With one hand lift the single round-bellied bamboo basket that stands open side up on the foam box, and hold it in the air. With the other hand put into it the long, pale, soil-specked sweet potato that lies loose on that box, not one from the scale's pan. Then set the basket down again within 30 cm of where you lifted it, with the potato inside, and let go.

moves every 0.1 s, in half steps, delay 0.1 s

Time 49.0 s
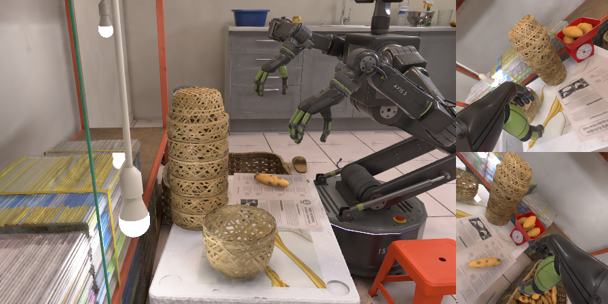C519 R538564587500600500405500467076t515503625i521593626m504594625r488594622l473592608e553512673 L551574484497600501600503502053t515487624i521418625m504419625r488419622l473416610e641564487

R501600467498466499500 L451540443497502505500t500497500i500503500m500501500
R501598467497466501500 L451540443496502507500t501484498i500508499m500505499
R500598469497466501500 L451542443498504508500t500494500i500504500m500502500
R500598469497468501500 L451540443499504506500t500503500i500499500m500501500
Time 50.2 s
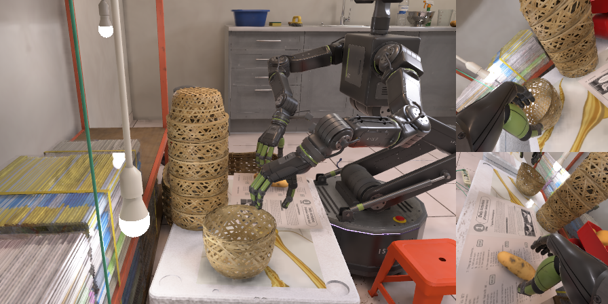C519 R538623567500600501439500421078t515500625i521594626m504594625r488594622l473592608e553550660 L525604454488599501599512497048t515484624i521422625m504422625r488421622l473419609e617566491

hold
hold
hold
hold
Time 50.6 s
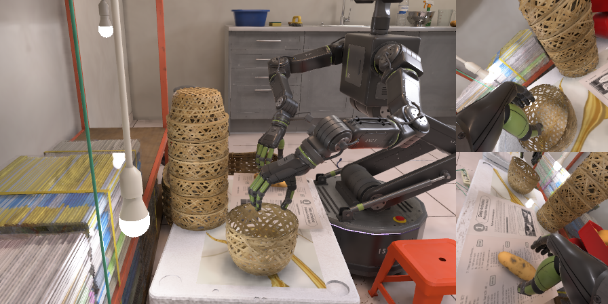C519 R538624567500600500438500421078t515500625i521594626m504594625r488594622l473592608e553551659 L524604454488599501599512497048t515484624i521422625m504422625r488421622l473419609e616566491

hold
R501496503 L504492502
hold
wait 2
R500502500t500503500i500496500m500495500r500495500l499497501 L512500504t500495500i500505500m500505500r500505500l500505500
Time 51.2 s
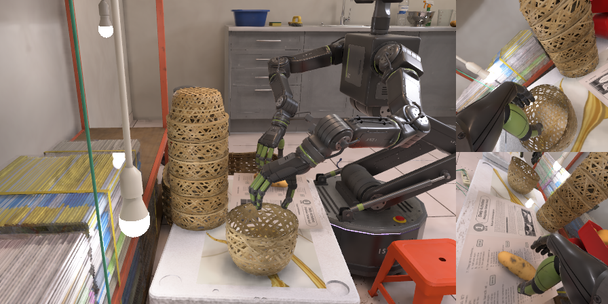C519 R538624567500600500438500421078t515500625i521594626m504594625r488594622l473592608e553551660 L525604454488599500599512497048t515484624i521422625m504422625r488421622l473419609e617566491

R500508500 L526500507
R503516499i500496500m500495500r500495500 L545502510500498500500t500495500m500505500r500505500l500505500
R503522499498500499500t500503500i500496500m500496500r500496500 L556506513t500496500i500504500m500504500r500505500l500504500
R502526501 L552514513i500501500m500501500
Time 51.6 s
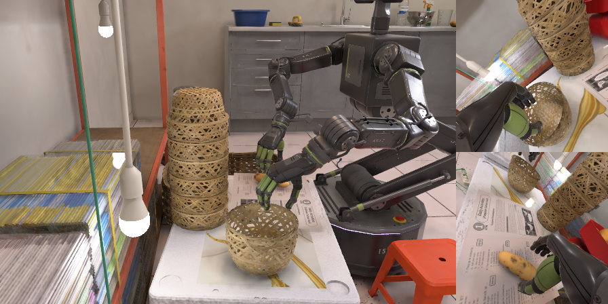C519 R538626567500600500438500421071t515503625i521590626m504589625r488589622l473586610e554553659 L530605455488599500599512498039t515480624i521426625m504427625r488426622l473424609e624567489

R500528500 L536524510t501486497i500508499m500504499
R501528498500498500500t500503500l499505499e511532497 L518534505500500500500t500495499i500503500m500502500
R499528497i500498500m500499500e514542498 L507540504t501485496i500509498m500505499
R500528500t501513500i500493500m500496500l500503499e515540501 L502540501t499506502i500497501m500499501
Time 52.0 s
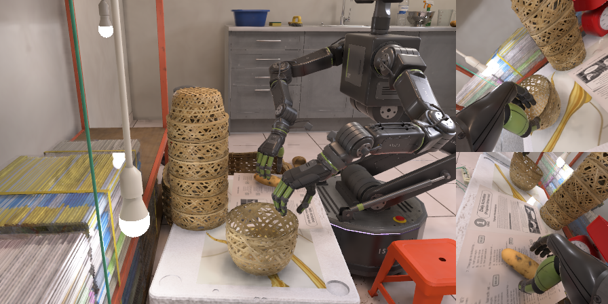C519 R538632566500600500439500421066t515505625i521587626m504586625r488587622l473587610e555558658 L538610457488599500599512498024t516470623i521432625m504430625r488429622l473427609e633569490

R500526500t500502500i500499500m500499500l500499500e514532498 L501540503
R500518500t500498500i500502500m500501500l500499500e512526499 L501528503
R500510500e509520500 L501516503m500499500
R499504502e504512500 L500506500
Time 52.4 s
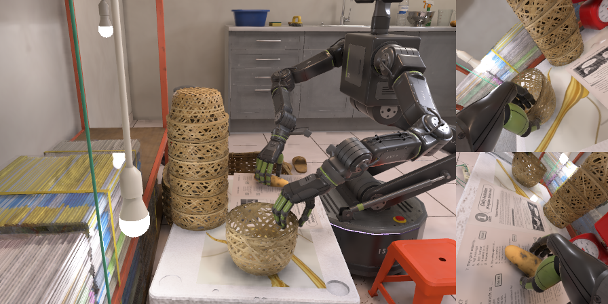C519 R538638566500600500439500421059t515510625i521584626m504585625r488587622l472588609e558565658 L538619457488599500599512498030t515475625i521430626m504430626r488429622l473427609e633573492

hold
hold
hold
Rt500502500i500496500m500495500r500495500l500494500 Lt500494500i500506500m500505500r500505500l500505500
hold
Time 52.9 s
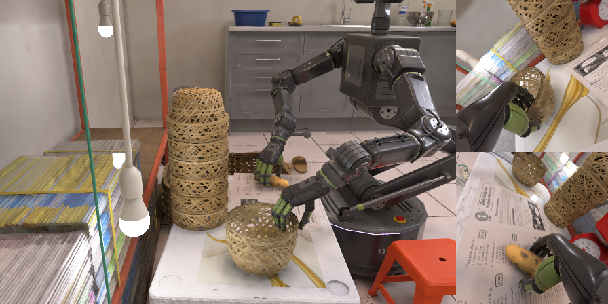C519 R538639566500600500439500421063t515508625i521586626m504586625r488586622l472589609e559567659 L538620457488599500599512498031t515476625i521430626m504430625r488429622l473427609e632574492

Ri500496500m500495500r500495500l500495500 Lt500494500i500506500m500505500r500505500l500505500
Rt500503500i500495500m500495500r500495500l500495500 Lt500495500i500506500m500505500r500505500l500505500
Rm500495500r500495500l500494500 Lt500495500i500506500m500505500r500505500l500505500
Ri500495500m500495500r500495500 Lt500495500i500507500m500505500r500505500l500505500
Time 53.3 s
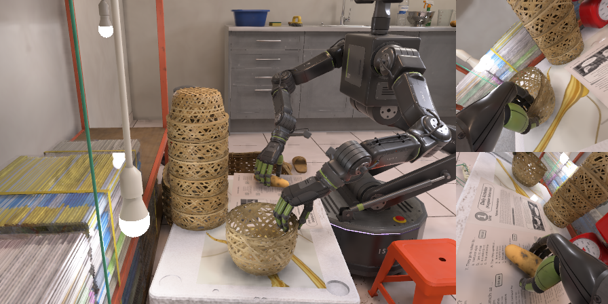C519 R538639566500600500439500421054t515510625i521580626m504579625r488579622l472580609e559567659 L538620457488599500599512498016t515469625i521438626m504436626r488436622l472434609e632573492

Rt500503500i500495500m500495500r500495500l500495500 Lt500495500i500507500m500506500r500505500l500505500
R502498501t500504500i500494500m500500499r500495500l500494500 Lt500494500i500507500m500505500r500505500l500505500
Ri500494500m500501500r500495500 Lt500494500i500507500m500506500r500505500l500505500
Rt500505500i500494500r500495500l500495500 Lt500499499i500503499m500506499r500505500l500505500
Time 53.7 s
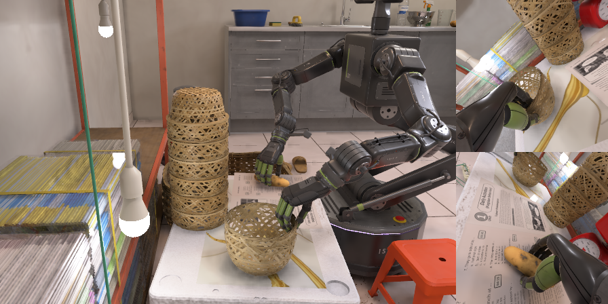C519 R538639566500600500439500421046t515514625i521573626m504575625r488574622l472573609e559567659 L538620457488599500599512498004t515463625i521445627m504443626r488443622l472441609e632573492

Rt500505500i500494500r500500499l500495500 Lm500506500r500506500l500505500
Rt500502500i500498500r500499500l500498500 Lt502481493i499510496m500502498r500508500l500508500
Rt501515497i500492498m500496499r500498499 Lt504465485i499514494m500504496l501501500
Rt502530492i499485495m500492498 Lt506455477i498519491m500506495l501502499
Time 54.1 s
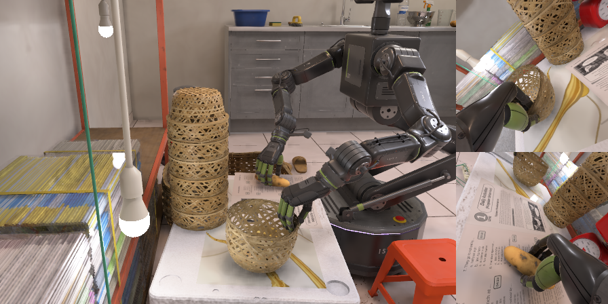C519 R538639566500600500439500421043t515516625i521571626m504577625r488572621l472568609e559567659 L538620457488599500599512498001t515466625i521450626m504449625r487449622l472446609e632573492

Rt503539487i499478493m500490497r500495499 Lt505458478m500505497l501502499
Ri499477493 Lr501506497l500502499
R500492500t502537487i500474492m500490498r501494499l500498500 L501492503t503462479i497524488m501506497
R500484500 L501486503l500501500
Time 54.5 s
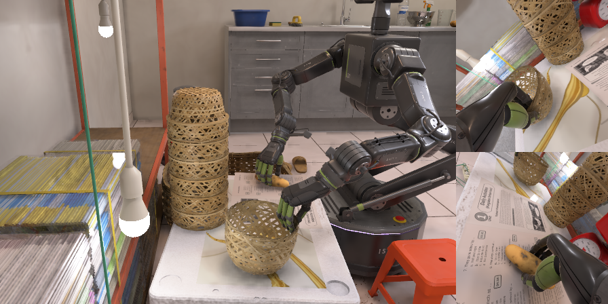C519 R538639566500600500439500421037t516520624i520572626m504573624r487572622l472569609e559567659 L538620457488599500599512498000t517460625i522446627m503449623r487452622l473447609e632573492

R500468500499498502500r501493498 L504474505500504500500
R503446499500494504500 L512464511500508500500
R506422497502488510500 L522456523500516500500t502463480i498526488l500502499
R511404492503480515500 L532454534500526500500
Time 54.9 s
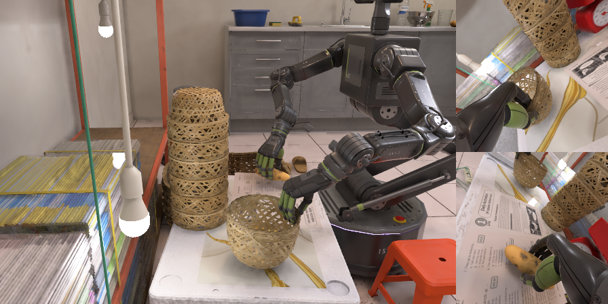C519 R538631566498600500442499419037t516519625i522571626m504572625r488571621l472567609e557563660 L540614459488599501599512494000t517460624i521446627m504449623r487453622l473447609e634572491

R514396491503474520500 L537452542499532502500
R514394491505474521500 L540458545500534500500
R514392491505474521500 L538462549500534500500
R514390489502472522500 L535466550500534500500
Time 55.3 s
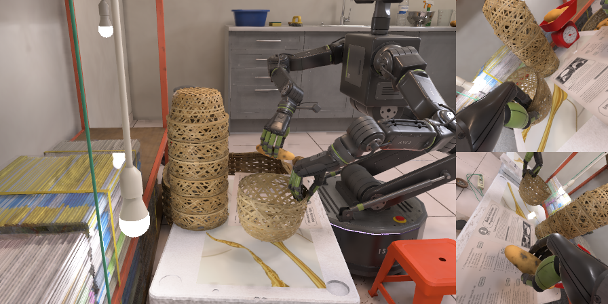C519 R541608564483598501458494409037t516519625i522570626m504572625r488571621l472567609e553549661 L548605468488599503595512470000t517460625i521446627m504449623r487453622l472448608e641569489

R514394489502472522500 L531474550501534498500
R515402488505472521500e498436495 L529484549503536499500e503498499
R520418483505472521500e502446488 L526492550503536499500
R525442477504472522500 L522496552500534500500t501463480l501500500
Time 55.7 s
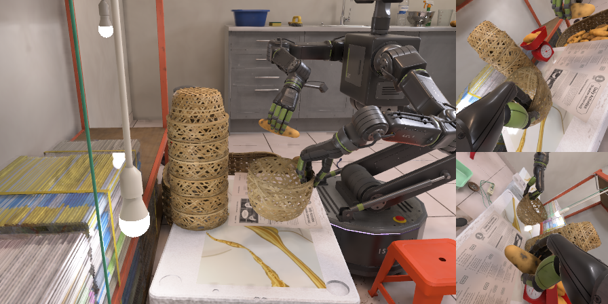C519 R543586561467594499480491402037t516519625i522570626m504572625r488571621l472567609e551533660 L554601479489599506584512447000t517460625i521446627m504449623r487453622l473448608e645568489

R528464476502474522500e504480479 L520496553500534500500
R525476477502476517500e503502481 L517498554500536500500
R520486483502482513500e502512483 L513498557500534500500
R512492490501492507500 L511498557501534498500
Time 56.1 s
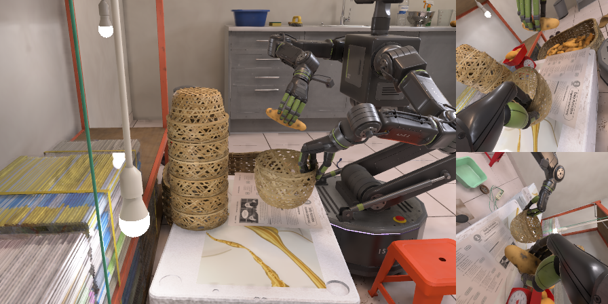C519 R549579555454589493500492400037t516519625i522570626m504572625r488571621l472567609e552528657 L558601490491599508567512426000t517460625i521446627m504449623r487453622l473448609e645569490

R504494497500498504500 L508496558501534498500
L505498559500534500500t500463480i497526487l499500500
R502498501 L503496560502534501500
L501496564502536501500
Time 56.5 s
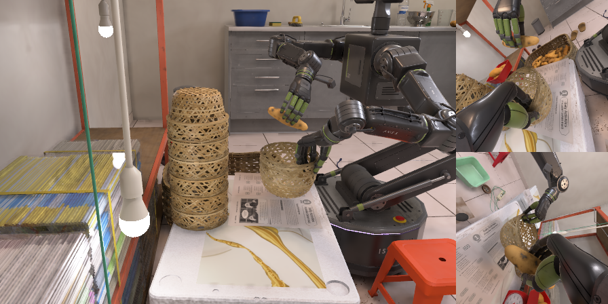C519 R549578554452587493502493400037t516519625i522570626m504572625r488571621l472567609e552529655 L560601503494599510546511412000t517460625i522446627m504449623r487453622l473448609e643568489

L498498564500534500500
L497498566500534500500
L494498567502534501500
L493498566502532501500
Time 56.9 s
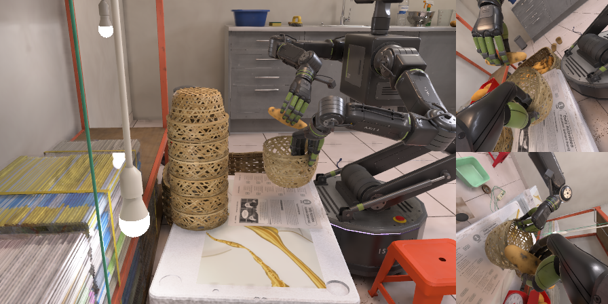C519 R550578554452587493502493400037t516519625i522570626m504572625r488571621l472567609e552529655 L560601517497599511521512403000t517460625i522446627m504449623r487453622l473447609e636568489

L494496555500526500500
L495496540500518500500t499463480l500501500
L497498523500510500500
hold
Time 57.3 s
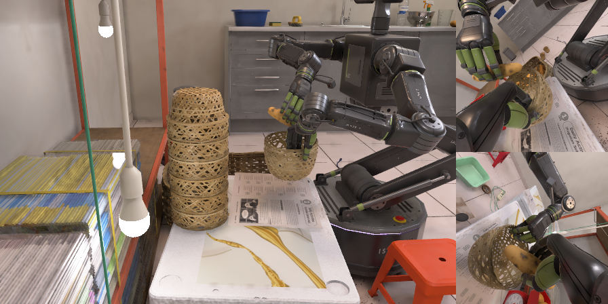C519 R549578554452587493502493400037t516519625i522570626m504572625r488571621l472567609e552529655 L559601528500599512503512401000t516461625i522446627m504449623r487453622l473447609e628571491

hold
Rt501538487i498475492m501491497r500495499 L502496501502500501500
Lt498463480l501502499
hold
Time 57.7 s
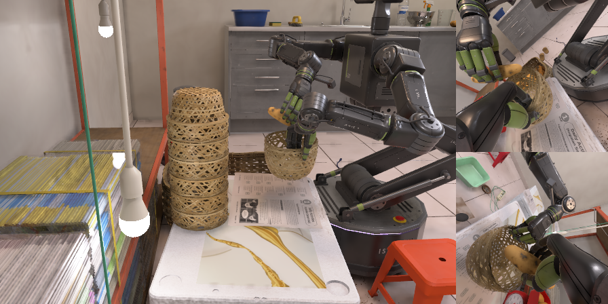C519 R549578554452587493502493400037t516519625i521571626m504572625r488571621l472567609e552529655 L559601528499599512502512401000t516461625i522446627m504449623r487453622l473447609e627571491

hold
L499500502
hold
Ll500501500
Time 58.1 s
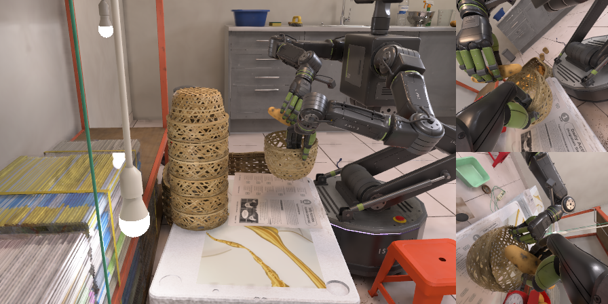C519 R550578554452587493502493400037t516519625i521571626m505572625r487571621l472567609e552529655 L558601528499599512502512401000t516461625i522446627m504449623r487453622l473448609e627571491

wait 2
R503512499501498503500
R505528494502498505500
R510550489503500511500e505554478 Le500498500
R512564486502500513500e508586475
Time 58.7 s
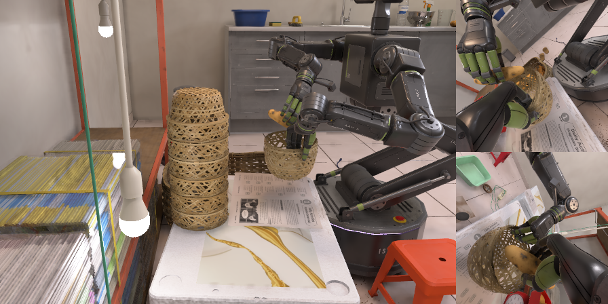C519 R550582554450587493503494400037t516519625i521571626m505572625r487571621l472567609e552530654 L558601528499599512502512401000t516461625i522446627m504449623r487453622l473448609e627571491

R511564488504500502500e511584483
R507554490503500490500e510556489
R504544493502500479500e506532497 L501498503
R504538493500498469500
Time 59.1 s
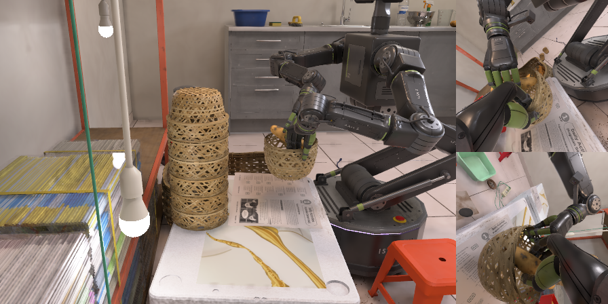C519 R551595551449586496503497400037t516519625i521570626m504572625r487571621l472567609e554546650 L558601528499599512502512401000t516461625i522446627m504449623r487453622l473448609e627571491

R500536491501498467500t500538487r501494499
R500538491501498471500
R499538493501498476500
R497534496502498479500e503502490 Lt497463480r502505498l499501500
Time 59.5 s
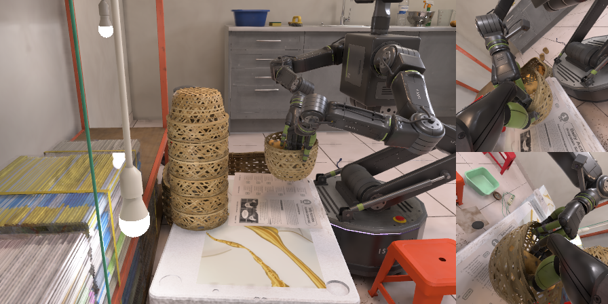C519 R551605550470595496502496400037t515519625i521570626m504571625r488571622l472567609e555551651 L559601528499599512502512401000t516461625i522447626m504450623r487453622l473448609e627571491

R494526499503498486500e498480486
R492516503502498492500e496468487
R496506503500500496500e497478492
Re499492497 Lr500504497l500502499
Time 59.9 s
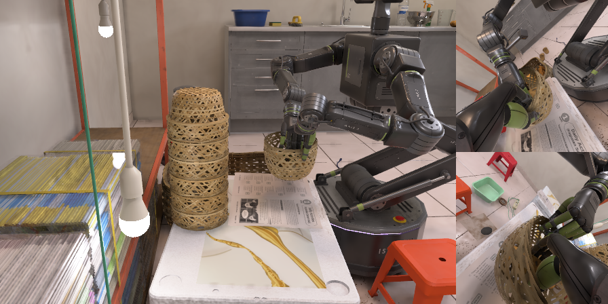C519 R551611549481598496504497400037t515519625i521570626m505572625r488571622l472567609e555549649 L558601528499599512502512401000t516461625i522446627m504449623r488453622l472448609e627571491

hold
hold
Rt501529492i499481495m500493498r500495499
R499498502t500510499i500494499m500498500r500498500
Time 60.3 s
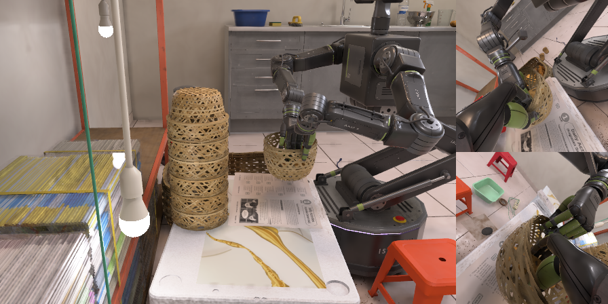C519 R551612549482598496503497400037t514519625i521570626m505572625r488572622l472567609e555548649 L558601528499599512502512401000t516461625i522446627m504449623r487453621l472449609e627571491

Rt500499500i500501500m500501500r500501500l500501500
Rt500497500i500503500m500503500r500503500l500504500
Rt500496500i500505500m500505500r500505500l500506500
Rt500492499i500511499m500511500r500510500l501512500
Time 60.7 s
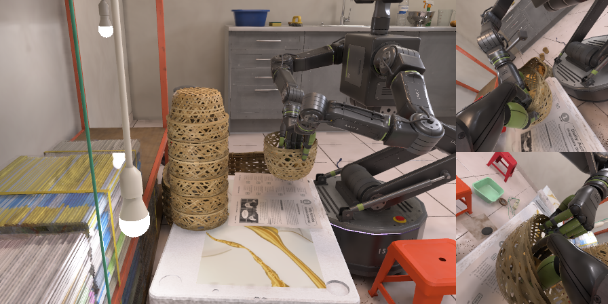C519 R550612549482598496503497400043t515516625i521573626m505575625r488574622l472570609e555548649 L558601528499599512502512401000t516461625i522446627m504449623r487453621l472448609e627571491

Rt500495500m500508500r500507500l501510500
Rt501499500i500505500m500502500r500504500l501508500 Lt496463480i497526487l501502499
R501496503i500499500l500505500
R501488503i500498500
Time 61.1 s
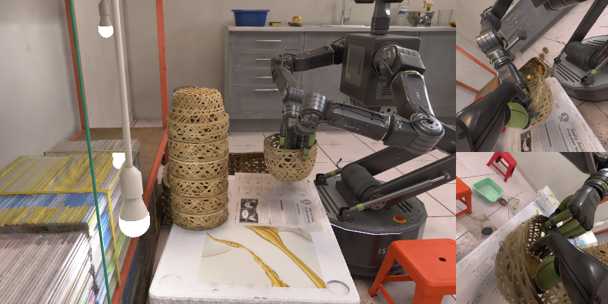C519 R550612549482598496503497400056t515511625i521582626m504582625r488582622l473581609e555548649 L559601528500599512502512401000t515461625i521446626m504449623r487453621l473448609e627571491

R501476503t500501500l500501500
R500454504
R497434505500502500500 L500496500
R498418508500504500500e494478511 L499496497
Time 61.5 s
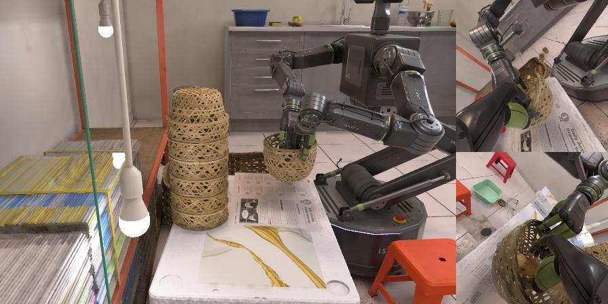C519 R550605550482598496503497400053t515512625i521581625m504581625r488582622l473583609e554545650 L558601528500599512502512401000t515461625i521446626m504449623r487453621l473448609e627571491

R501408512500506500500e494476515 L499498488500498500500
R503406524502512501500e493450519 L496500469501494498500
R509406534502520501500e493426526 L494500443503490499500
R518412548500528500500 L490502420502488501500
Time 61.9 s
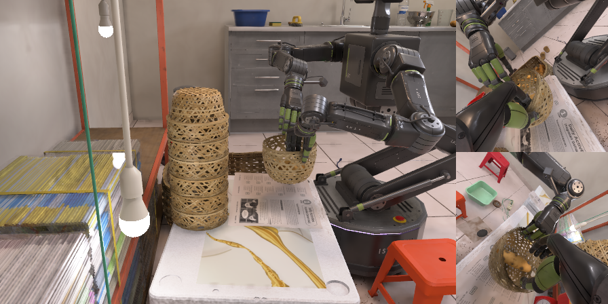C519 R550588553481598498498497400053t515512625i521581625m505580625r488582622l473583609e552537654 L558602525500599512505512401000t515461625i521446626m504449623r487453621l473448609e627571491

R527422557500532500500 L488506406500486500500
R527436557501530503500 L488512401500484500500
R524452549502524501500 L487522403499484502500
R516470531500516500500 L486530405499484502500
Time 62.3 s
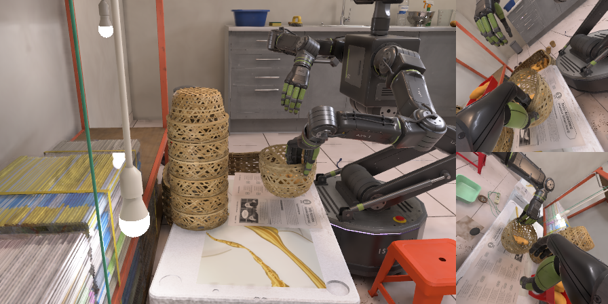C519 R555571564480598501476496403053t515512625i521581625m505580625r488582622l473583609e552523662 L555604505499599513515513402000t515461625i521446626m504449623r487453621l473448609e627568489

R508486515501508498500 L487538412500484500500
L489540429498488499500
R501498503 L492540451498492499500t497464481l499501500
L495536470
